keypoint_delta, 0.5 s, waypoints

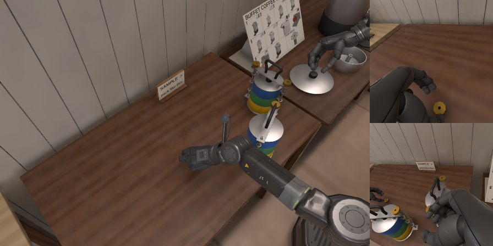R 437 614 672, -40 66 -63, -73 18 65, 20, tips 15 29 124, 21 65 125, 4 64 125, -12 65 121, -27 68 110. L 29 824 453, -1 94 34, 100 0 5, 46, tips 15 -16 124, 24 -77 126, 7 -77 125, -10 -40 66, -21 -39 60. Base. Camera 883, -1 81 59, 100 1 0

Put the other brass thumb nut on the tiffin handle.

R500499499504499498497500504t500500500i500501500r500500500l500500500 L501542501494500499503500498t500500500i499500500r500500500l500500500 B500500500
